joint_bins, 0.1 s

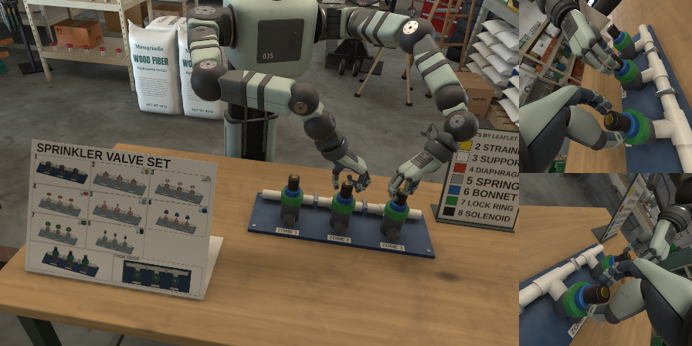R joints 82 16 97 72 56 0 -106, 552 33 140, 0 -1 -100, 36 93 -1, 40, tips 13 13 104, 20 66 105, 5 65 105, -8 33 55. L joints 101 19 36 50 3 -57 -98, 619 149 144, 0 -1 -100, -6 100 -1, 40, tips 13 -13 105, 20 -66 106, 5 -66 105, -9 -34 55. Torso joints 801. Base. Camera 1171 -449 707, -76 30 -58, 33 94 4

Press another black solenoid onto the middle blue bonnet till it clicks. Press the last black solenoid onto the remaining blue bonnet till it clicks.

132 129 129 131 131 127 131 127 128 128 128 128 128 128 128 128 128 128 128 128 133 129 127 132 129 127 129 126 128 128 128 128 128 128 128 128 128 128 128 128 128 128 128 128
